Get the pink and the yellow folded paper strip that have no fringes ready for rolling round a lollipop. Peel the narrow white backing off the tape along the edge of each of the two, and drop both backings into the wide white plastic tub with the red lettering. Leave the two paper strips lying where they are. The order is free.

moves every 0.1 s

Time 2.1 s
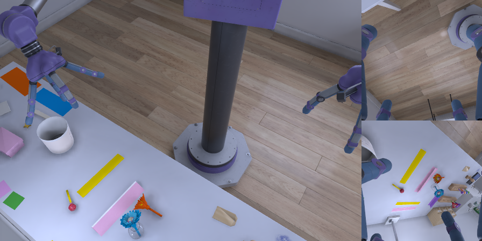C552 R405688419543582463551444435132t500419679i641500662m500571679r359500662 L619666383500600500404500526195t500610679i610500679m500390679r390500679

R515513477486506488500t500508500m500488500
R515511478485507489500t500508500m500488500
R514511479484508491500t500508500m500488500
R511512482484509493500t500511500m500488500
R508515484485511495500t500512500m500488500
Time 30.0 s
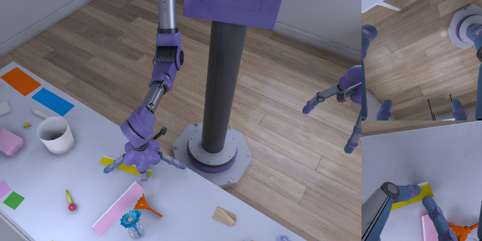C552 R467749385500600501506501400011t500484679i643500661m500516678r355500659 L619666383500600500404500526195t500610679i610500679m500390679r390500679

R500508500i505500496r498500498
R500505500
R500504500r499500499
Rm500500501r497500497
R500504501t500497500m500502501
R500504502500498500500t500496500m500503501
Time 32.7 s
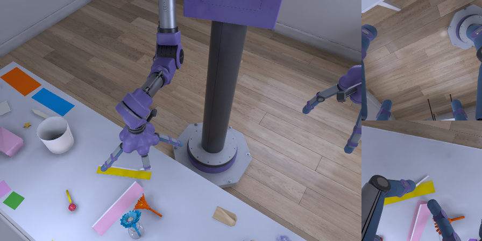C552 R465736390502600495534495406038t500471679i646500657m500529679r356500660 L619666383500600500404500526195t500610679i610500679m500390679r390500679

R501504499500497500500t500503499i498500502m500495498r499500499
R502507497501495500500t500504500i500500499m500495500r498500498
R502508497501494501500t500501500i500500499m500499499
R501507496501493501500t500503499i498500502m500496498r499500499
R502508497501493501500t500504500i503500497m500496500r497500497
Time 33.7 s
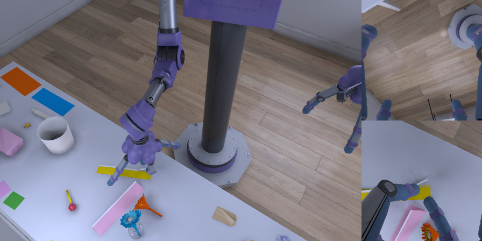C552 R467744387501600500554499416016t500482678i645500659m500518678r359500662 L619666383500600500404500526195t500610679i610500679m500390679r390500679

R502508498500494501500t500499500i502500498m500499500r495500496
R502507498501495501500t500503499i498500502m500496499r497500497
R501503498501497500500t500501501i503500498m500500502r494500495
R500501499t500502499i499500501m500499499r497500497
Rt500500501i501500499m500501501r495500495
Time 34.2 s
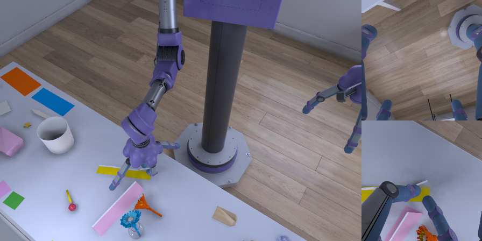C552 R467746386500600501559500420011t500484678i644500659m500515678r358500661 L619666383500600500404500526195t500610679i610500679m500390679r390500679

Ri501500499r495500496
R500501500i503500497
R500506500
R500512500r499500499
R500512500i504500497
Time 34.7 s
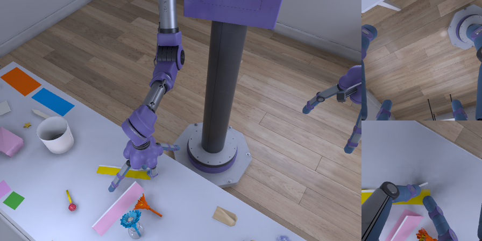C552 R467749386500600501559500419012t500484679i643500660m500516679r354500657 L619666383500600500404500526195t500610679i610500679m500390679r390500679

R500508500
R500504500i502500498
R500503500
hold
R500503501t500497501m499503501
R500503502m499504501
R499503503t500493501m499507501
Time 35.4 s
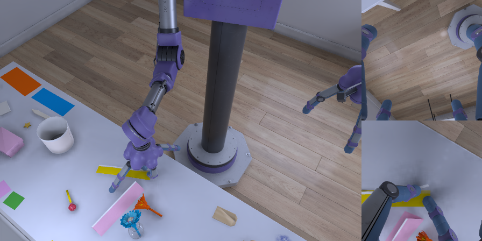C552 R467750386500600500559500419012t500484678i646500657m500516678r354500658 L620666383500600500404500526195t500610679i610500679m500390679r390500679

R498503503t500493501m499507501
R498503503t500490501m500509501
R498503503t500491501m500509502
R498503503t500490501m500510502
R498502503t500492501m500510502
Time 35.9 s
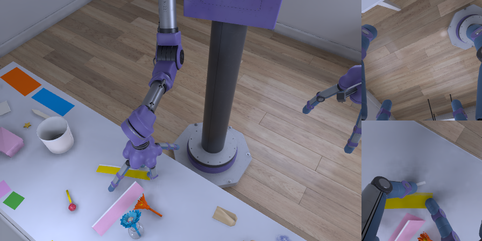C552 R466751388500600500559500420030t500474678i646500657m500524678r354500658 L619666383500600500404500526195t500610679i610500679m500390679r390500679

R499502503t500491502m500512502
R498503503
R498503503t500492501m500510502
R498503503m500508502
R498501503t500493501m499509502
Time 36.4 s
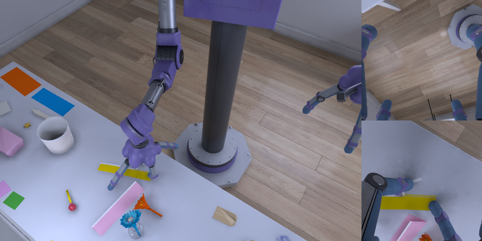C552 R466750389500600500559500419048t500465678i646500657m500533678r354500658 L619666383500600500404500526195t500610679i610500679m500390679r390500679

R499494502
R499484501t500498501
R500475500t500504500m500498500
R500472500500502500500t500506500m501494499
R499477501500506500500m501493499
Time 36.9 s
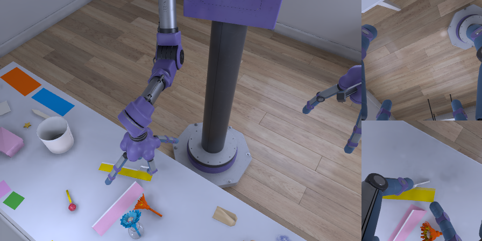C552 R465740389500600500557500418049t500467679i646500657m500535679r354500658 L619666383500600500404500526195t500610679i610500679m500390679r390500679

R499484502500509500500
R499491502501508500500
R500495501501506500500m500499500
R500497500500504500500
R500499500
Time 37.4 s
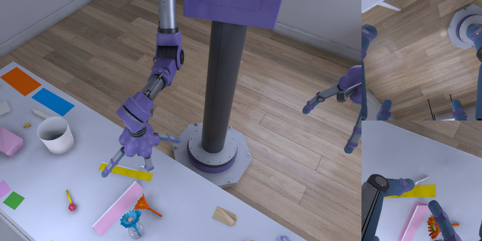C552 R465736390500600500547500412044t500468679i646500657m500532679r354500658 L619666383500600500404500526195t500610679i610500679m500390679r390500679

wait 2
Lt500499501i499500500m500501500r501500500
Lt500479508i490499504m500510504r510500504
Lt500439512i464497511m500536511r536498511
Lt500405502i435496511m499565511r565497511
Lt500388473i438496507m499562507r562497507
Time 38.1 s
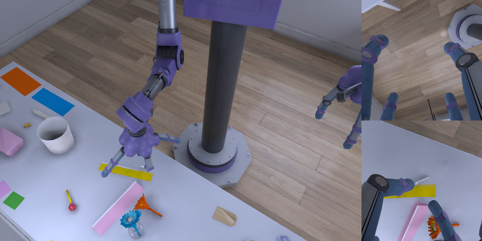C552 R465736390500600500548500412044t500468679i646500657m500532679r354500658 L619666383500600500404500526110t500551691i579497689m500421689r421498689

Lt500423471i454497501m499546501r546498501
Lt500463480
Li489500498
Lt500493494i495500499m500505499r505500499
L501500500t500495496m500502499
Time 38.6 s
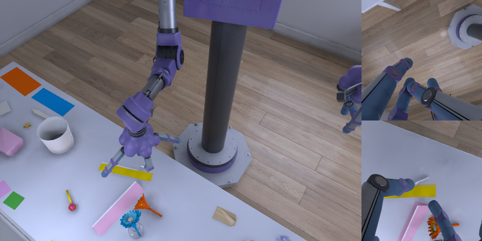C552 R465736390500600500548500412044t500468679i646500657m500532679r354500658 L619666383500600500404500526000t500476664i532495690m499466690r467496690

L506498499499500501500t500495496
L511497498497500502500m500502499
L508500498497500505500t500496496
L497507499498500508500m500502500
L489513499499500510500t500497497
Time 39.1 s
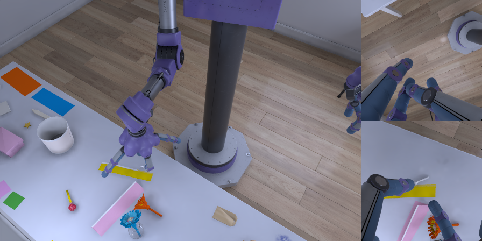C552 R465736390500600500548500412044t500468679i646500657m500532679r354500658 L621666382492600496404493526000t500473661i532495690m499465690r468496690

L480517501499501513500
L471520503500501517500t500498498
L465521504501501519500m500504499
L463520504502500519500t500498498
L462517505502499519500t500498499
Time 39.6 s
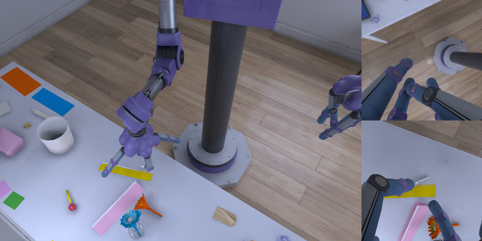C552 R465736390500600500548500412044t500468679i646500657m500532679r354500658 L605676384462593498411464527000t500474662i532495690m499465690r468496690

Rt500502500m500499500 L462515505502499520500
R500501500500501500500t500503499i499500501m500497499r501500501 L463513504502499520500
R499502500499503500500t500505498i494500505m500494498r505500505 L464512503501499520500t500496496
R499503501499503500500t500502499i499500500m500498499r500500499 L467511502501499518500t500497497
R499502501499503500500t500503499i497500503m500496498r502500501 L473511500500499513500t500497497
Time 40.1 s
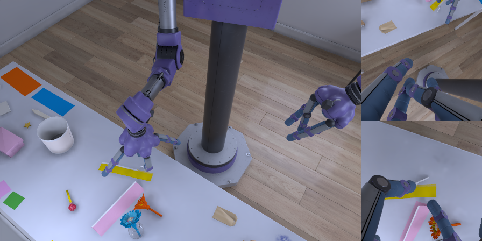C552 R465737390500600499545499411036t500472678i642500661m500528678r357500661 L585683387433574500428435524000t500473661i532495690m499465690r468496690

Rt500501501i504500497m500498501r497500497 L477510498499500510500
R499502500499502499500t500501500i501500500m500498500r496500497 L478510499499500509500t500498498
R499502501499503499500t500503501i502500498m500499502r494500494 L480511498499500507500m500502499
R499502501t500501500m500501500 L481512495500501503500t500499499
R500501500500502500500t500503499i498500501m500496498r501500500 L482513493500502501500
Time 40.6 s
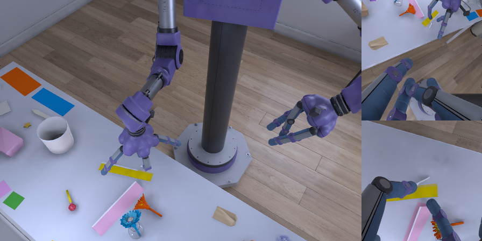C552 R465738390501600498541498409032t500475679i645500658m500526679r356500659 L573688385423563500439425525000t500473661i532495690m499465690r468496690

R500502500t500499500i501500499m500499500r498500499 L481513494500502500500m500499500
R500501501499502500500t500503499i498500502m500496499r501500502 L481514495500502500500m500499501
R500502501499502500500t500503501i502500498m500498502r498500499 L476515494501502501500
R499502500499503499500i501500499m500497501 L471517494503502502500
R499503500499503499500t500499500m500501500 L467518495504502503500m500505499
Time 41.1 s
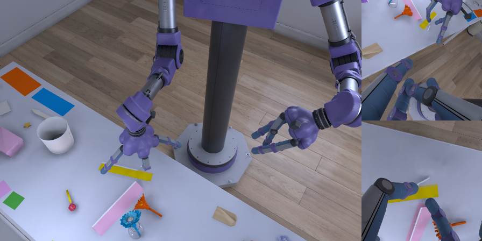C552 R464739391501600497537497407025t500478679i645500658m500523679r355500659 L560696382421561505442423526000t500473661i532495690m499463691r468496690

R499503501499503500500t500504498i497500503m500494497r502500501 L462520496505503504500
R500503501499504500500t500501500i501500500m500499500r499500499 L456522496506504505500
R499503500499504499500t500504499i497500503m500495498r501500500 L451523495506505506500
R499503501499504499500i495500504r501500501 L449523494505505506500
R499503501498504499500i493500506r504500503 L449523493505505506500
